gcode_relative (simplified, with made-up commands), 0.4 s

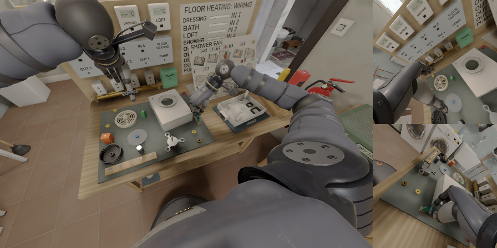R 451 -268 63, 0 0 -100, 10 100 0, 0, tips 15 38 124, 16 57 125, 6 44 67, -10 40 59, -21 40 53. L 514 -22 256, 0 0 -100, -100 0 0, 96, tips 15 12 123, 21 -106 124, 4 -106 125, -13 -107 122, -28 -104 102. Base. Head -27 53. Camera 117 -34 510, 54 -28 -79, -45 -89 0

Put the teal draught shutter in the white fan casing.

T1 G91 G1 X-0.5 Y0.3 Z17.4
T1 M100 (middle) 0.1 0.2 -2.8
T1 M100 (ring) -0.4 0.8 -1.0
T1 M100 (little) -0.3 0.6 -1.2
